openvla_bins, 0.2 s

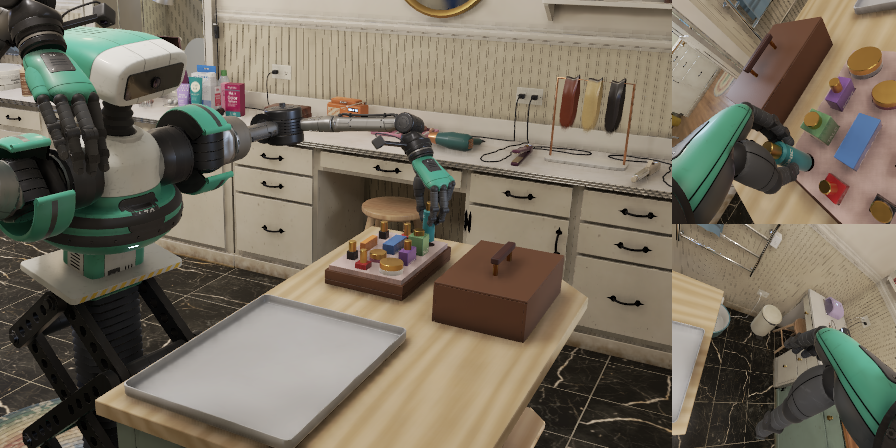R -336 -92 1061, -1 95 32, 63 26 -73, 96, tips 15 -12 123, 21 106 124, 4 106 125, -13 107 122, -28 104 102. L 211 -14 1842, -1 95 32, -53 -27 81, 21, tips 15 -28 124, 23 -63 125, 7 -65 125, -10 -43 56, -22 -42 51. Base. Camera 691, 1 -95 -32

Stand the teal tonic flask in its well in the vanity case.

128 128 128 128 128 128 255 128 128 128 128 128 128 128 128 128 128 128 128 128 128 128 129 131 128 128 128 128 17 127 128 128 128 129 128 128 128 128 128 128 128 128 128 128 128 128 128
